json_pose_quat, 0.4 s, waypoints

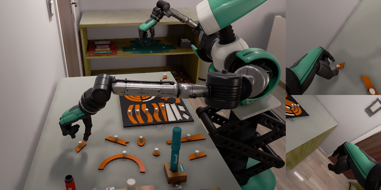R 418 -378 115, 0 0 -100, 96 26 0, 15, tips 15 25 124, 15 68 125, 6 44 74, -9 40 65, -21 39 59. L 741 335 46, 0 1 -100, -91 42 0, 16, tips 15 -25 124, 15 -68 125, 6 -43 74, -10 -41 66, -22 -38 59. Base. Camera 628 999 550, -12 -87 -48, -99 14 0
{"right": {"position": [0.418, -0.378, 0.115], "rotation": [0.000, 0.606, 0.795, 0.000], "gripper": 0.015, "thumb": [0.015, 0.025, 0.124], "index": [0.015, 0.068, 0.125], "middle": [0.006, 0.044, 0.074], "ring": [-0.009, 0.040, 0.065], "little": [-0.021, 0.039, 0.059]}, "left": {"position": [0.741, 0.335, 0.046], "rotation": [0.002, -0.538, 0.843, 0.002], "gripper": 0.016, "thumb": [0.015, -0.025, 0.124], "index": [0.015, -0.068, 0.125], "middle": [0.006, -0.043, 0.074], "ring": [-0.010, -0.041, 0.066], "little": [-0.022, -0.038, 0.059]}, "base": [0.000, 0.000, 0.000]}

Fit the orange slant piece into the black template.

{"right": {"position": [0.419, -0.378, 0.115], "gripper": 0.016, "thumb": [0.015, 0.026, 0.124], "ring": [-0.010, 0.039, 0.065]}, "left": {"position": [0.741, 0.335, 0.025], "rotation": [0.003, -0.538, 0.843, 0.002], "gripper": 0.010, "thumb": [0.015, -0.029, 0.124], "index": [0.015, -0.064, 0.125], "middle": [0.006, -0.043, 0.075], "little": [-0.021, -0.039, 0.059]}}
